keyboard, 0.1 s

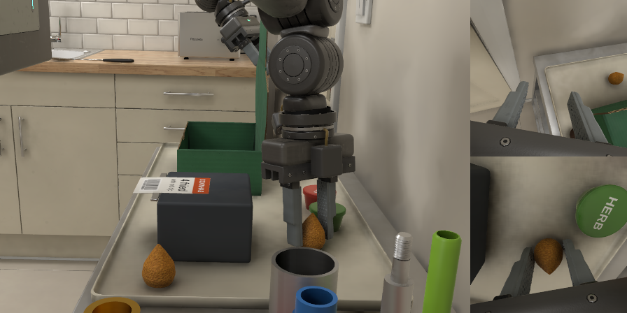R 102 273 628, 7 99 -12, 86 0 51, 38. L 78 127 1140, 61 75 -27, -40 0 -92, 52. Base. Camera 1147, 1 27 96, 100 -3 0

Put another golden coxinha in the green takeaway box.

R> x3
